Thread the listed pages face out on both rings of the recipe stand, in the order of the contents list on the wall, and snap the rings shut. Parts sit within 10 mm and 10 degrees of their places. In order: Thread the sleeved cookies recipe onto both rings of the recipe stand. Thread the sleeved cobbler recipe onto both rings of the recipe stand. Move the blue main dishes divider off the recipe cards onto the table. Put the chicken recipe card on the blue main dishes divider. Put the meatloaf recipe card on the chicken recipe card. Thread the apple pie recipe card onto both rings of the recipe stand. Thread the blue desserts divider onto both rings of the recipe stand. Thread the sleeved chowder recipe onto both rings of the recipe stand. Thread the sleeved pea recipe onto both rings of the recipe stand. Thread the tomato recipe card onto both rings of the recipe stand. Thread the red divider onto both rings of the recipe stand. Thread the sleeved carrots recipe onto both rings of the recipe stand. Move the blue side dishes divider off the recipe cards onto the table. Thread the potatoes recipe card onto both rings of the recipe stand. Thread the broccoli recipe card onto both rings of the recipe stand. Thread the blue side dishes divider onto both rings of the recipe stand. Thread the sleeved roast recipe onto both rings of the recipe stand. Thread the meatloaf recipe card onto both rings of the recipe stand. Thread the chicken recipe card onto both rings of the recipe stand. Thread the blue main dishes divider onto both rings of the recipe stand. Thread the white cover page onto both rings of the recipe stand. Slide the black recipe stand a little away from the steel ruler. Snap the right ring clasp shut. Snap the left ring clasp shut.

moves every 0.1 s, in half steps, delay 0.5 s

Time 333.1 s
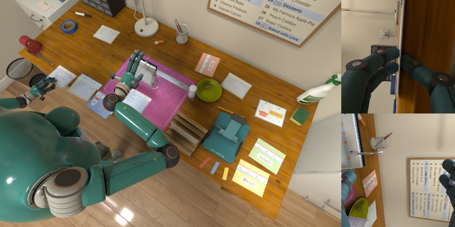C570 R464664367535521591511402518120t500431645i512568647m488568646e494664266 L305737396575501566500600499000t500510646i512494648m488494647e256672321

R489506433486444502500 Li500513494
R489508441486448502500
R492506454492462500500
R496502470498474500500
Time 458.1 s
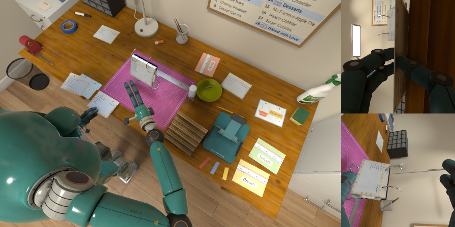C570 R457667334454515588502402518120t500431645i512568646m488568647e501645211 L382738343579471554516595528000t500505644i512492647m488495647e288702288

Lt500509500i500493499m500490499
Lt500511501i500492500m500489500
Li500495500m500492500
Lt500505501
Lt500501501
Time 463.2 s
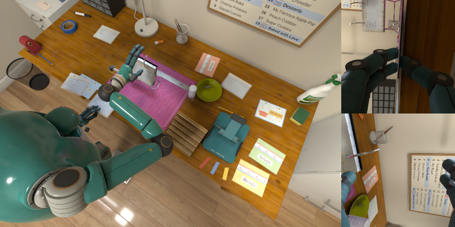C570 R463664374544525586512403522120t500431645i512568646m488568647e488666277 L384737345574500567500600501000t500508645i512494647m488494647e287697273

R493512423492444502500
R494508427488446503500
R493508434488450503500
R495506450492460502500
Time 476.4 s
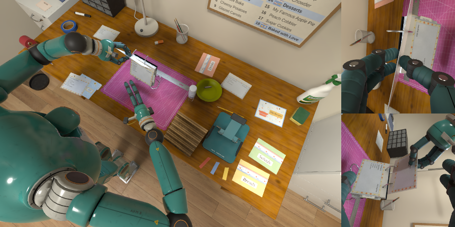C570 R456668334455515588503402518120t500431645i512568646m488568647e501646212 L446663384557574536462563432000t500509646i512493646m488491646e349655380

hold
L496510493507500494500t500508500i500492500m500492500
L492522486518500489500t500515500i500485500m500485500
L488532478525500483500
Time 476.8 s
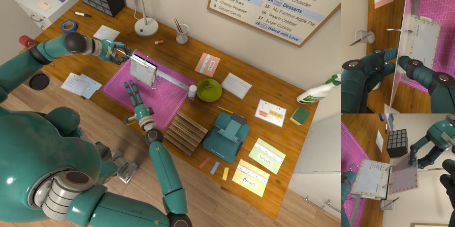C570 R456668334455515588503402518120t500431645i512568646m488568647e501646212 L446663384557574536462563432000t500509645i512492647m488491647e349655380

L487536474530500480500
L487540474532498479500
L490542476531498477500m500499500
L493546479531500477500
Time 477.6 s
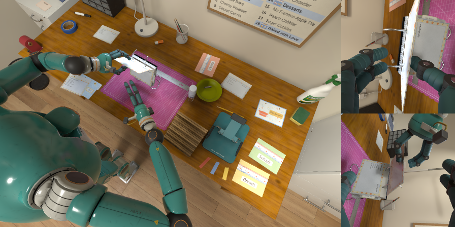C570 R456668334455515588503402518120t500431645i512568646m488568647e501646212 L443670379566555551473581448029t500524645i512478647m488477647e341666377

L508572506529502486500e482544463
L509572510525502492500e490534468
L509572510519500495500e497526474
L507566511516500498500
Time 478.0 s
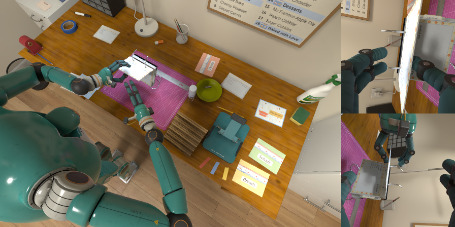C570 R456668334455515588503402518120t500431645i512568646m488568647e501646212 L442680376573529562488594469030t500524645i512477647m488477647e333678371

L501564506512500499500
L491552498508500498500
L478542485
L459518469e466508490
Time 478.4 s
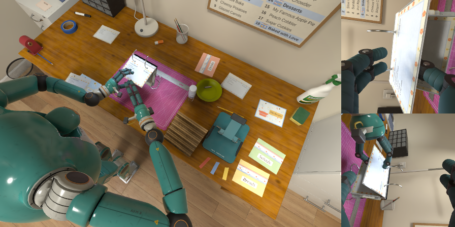C570 R456668334455515588503402519120t500431645i512568646m488568647e501646212 L444695377575508565499599490030t500524645i512477647m488477647e329688363

L443500457e453504494
L449492462
L464496472
L482496486
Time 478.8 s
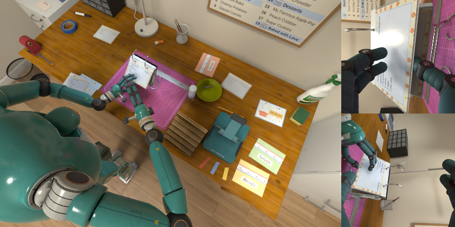C570 R457668334455515588503402518120t500431645i512568646m488568647e501646212 L444708378575500566500600499030t500524645i512477647m488477647e329692357

hold
hold
hold
R500498516500510498500 L484502500498500500500t500496500i500505500m500505500
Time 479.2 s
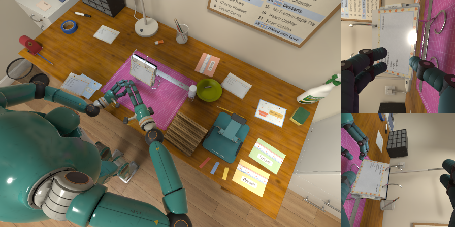C570 R456668334455515588503402518120t500431645i512568646m488568647e501646212 L434710370576500566500600499030t500524645i512477647m488477647e321694355

R501498537501522498500 L461504502494498501500
R503494561504536501500 L432508507479498505500t500498500i500501500m500501500e437480510
R504494581509548504500 L411510515461498510500t500497499i500503499m500503499e414460520
R504492594507556502500 L401510523443500513500t500498500i500501500m500501500e401434532
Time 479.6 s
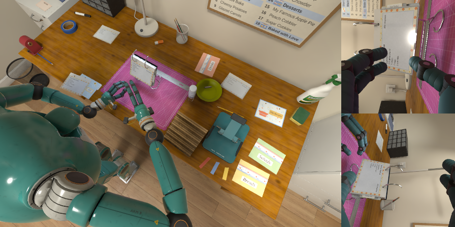C570 R457668334455515588503402518120t500431645i512568646m488568647e501646212 L432710369575500566500600499030t500524645i512477647m488477647e319694355

R503494600500558500500 L400508528432502509500t500498500i500503500m500503500e395408540
R501494601489558497500 L387512527434506499500t500496499i500504499m500504499e378386525
R498494596482556494500 L378514525444508490500t500501500i500499500m500499500
R494492582480550493500 L380514514469506483500t500501501i500499501m500499501
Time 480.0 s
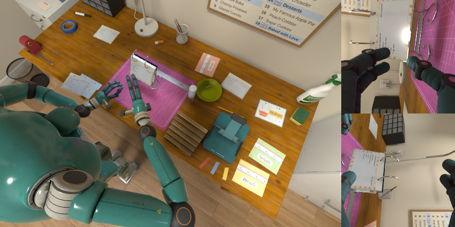C570 R458667344473513596506401515120t500431645i512568646m488568647e503645219 L421711370575510566497599488023t500521645i512481647m488480647e311693355

R497496569480544493500e443502641 L389514502493504481500i500498501m500498501
R502496564482540494500e442492620 L395516494510500483500e413480411
R509498568486536495500e439492600 L398516487526496487500e429492407
R515504573491532496500e440494581 L398518483535492491500e449494420
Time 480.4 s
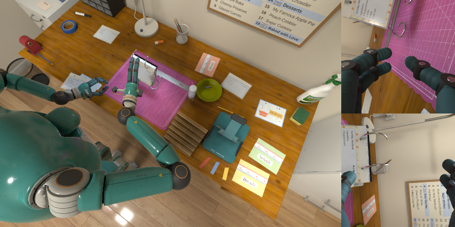C570 R460665365514515598511402513120t500431645i512568646m488568647e503656248 L398714375576540552493584445016t500517645i512484646m488484646e288674362

R523508566495522497500e455494557 L390518475545488497500e461492436
R530514554500510500500e480498526 L379516469554482503500e469494444
R533512533 L371514463556478510500e476498446
R525504508500500500500 L367514464553476515500
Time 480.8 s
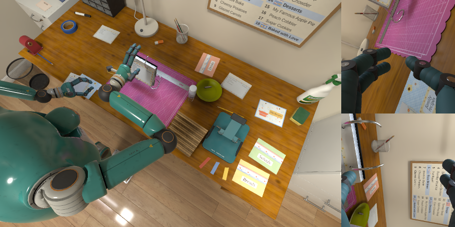C570 R460665380544526586513404523120t500431645i512568646m488568647e492657279 L375717376581532549502582443020t500519646i512482647m488482647e264661349

R511498493 L379528478540478512500
R496498493 L395548492524484506500
R483494482 L438564510511492503500
R467486461 L490570527
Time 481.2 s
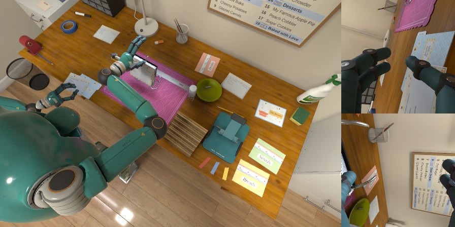C570 R466667393556528578515404524120t500431645i512568646m488568647e483656291 L349720371576512564506596474020t500519646i512482647m488482647e255659334

R462484433502490501500e522504472 L526554539500498500500
R464486410505476503500e550502436 L538528544
R479496404512462505500e570502393 L536508542
R495504415517450508500e577500358 L530500536
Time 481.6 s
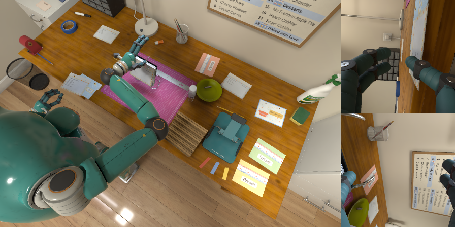C570 R467667392556528578515404524120t500431645i512568646m488568647e484656290 L325728367566500575501600499020t500519646i512482647m488482647e251660324

R504510418519444510500e573490333 L520500522
R505510416521444509500e557480322 L510500508
R501508409516442506500e537462323
R497510402509440502500e519448332
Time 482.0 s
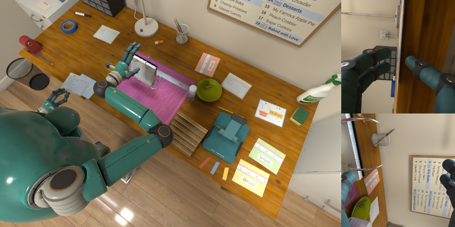C570 R459663377546527585513404523120t500431645i512568646m488568647e489657284 L330737375566499575501600500020t500519646i512482647m488482647e257671325

R495508402502442500500e503442353
R495512408496442499500
R498510426495452497500
R501510448498466499500
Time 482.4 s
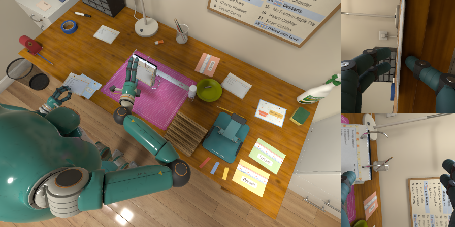C570 R459665360507515599511402514120t500431645i512568646m488568647e503655251 L333737379565500576500600500020t500519646i512482647m488482647e259672327

R501504473500480500500
hold
R502500500
hold
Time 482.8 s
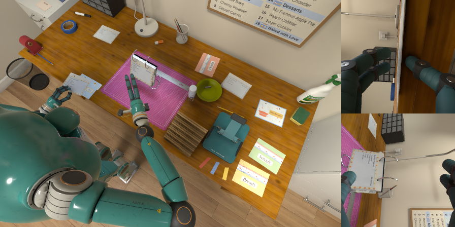C570 R456667339467515593504402517120t500431645i512568646m488568647e504644220 L333737379565500576500600500020t500519646i512482647m488482647e258672327

Lt500499500i500501500m500501500
Lt500494500i500506500m500506500
hold
Lt500494500i500506500m500506500
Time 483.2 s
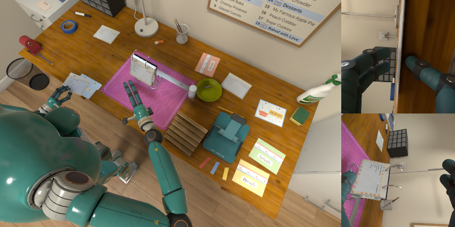C570 R456667334456515588502402518120t500431645i512568646m488568647e501645212 L333737379565500576500600500020t500519646i512482647m488482647e258672327

Lt500494500i500506500m500506500
Lt500494500i500506500m500506500
Lt500494500i500506500m500506500
Lt500498499i500502499m500502499
Lt500496498i500504498m500504498
